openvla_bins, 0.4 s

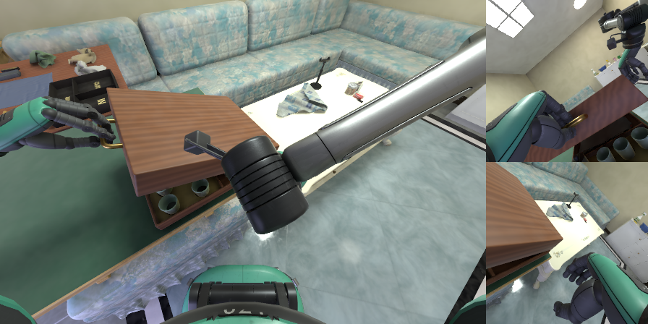R 59 56 354, -1 59 81, 54 -67 50, 45, tips 15 17 124, 21 77 126, 4 77 125, -12 77 121, -28 79 109. L -279 -53 329, 58 11 80, -59 73 33, 0, tips 17 -38 125, 22 -51 125, 4 -53 124, -12 -54 121, -27 -52 109. Base. Head 0 42. Camera 1213, 0 -59 -81

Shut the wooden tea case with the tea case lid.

128 128 128 128 128 128 118 128 128 128 128 128 128 128 128 128 128 128 128 128 128 128 117 153 148 129 130 125 0 128 128 128 128 128 128 128 128 128 128 128 128 128 128 128 128 128 128 128 128
